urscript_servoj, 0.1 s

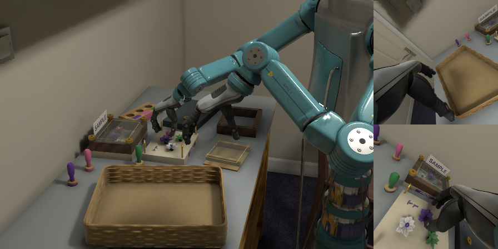R joints 50 24 -59 75 13 -79 80, 582 -227 858, 0 0 -100, 82 -58 1, 44, tips 15 18 125, 24 76 126, 6 77 125. L joints 44 43 -32 123 37 -98 45, 478 233 1056, 0 0 -100, -100 0 0, 96, tips 15 12 123, 21 -106 124, 4 -106 125. Torso joints 376. Base. Camera 609 1219 1547, -6 -91 -42, -100 7 -1
servoj([0.8712, 0.4197, -1.0281, 1.3008, 0.2206, -1.3767, 1.3986]) # right
rq_move(138) # right
set_thumb([0.015, 0.018, 0.125]) # right
set_index([0.024, 0.076, 0.126]) # right
set_middle([0.006, 0.077, 0.125]) # right
servoj([0.7746, 0.7437, -0.5652, 2.1507, 0.6489, -1.7068, 0.7862]) # left
rq_move(0) # left
set_thumb([0.015, 0.012, 0.123]) # left
set_index([0.021, -0.106, 0.124]) # left
set_middle([0.004, -0.106, 0.125]) # left
set_torso([0.376])
set_base([0.000, 0.000, 0.0000])

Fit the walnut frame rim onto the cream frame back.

servoj([0.9076, 0.4479, -0.9925, 1.4050, 0.2584, -1.4873, 1.3632]) # right
rq_move(144) # right
set_thumb([0.015, 0.019, 0.124]) # right
set_index([0.024, 0.074, 0.125]) # right
set_middle([0.007, 0.076, 0.125]) # right
set_base([0.000, 0.000, -0.0001])
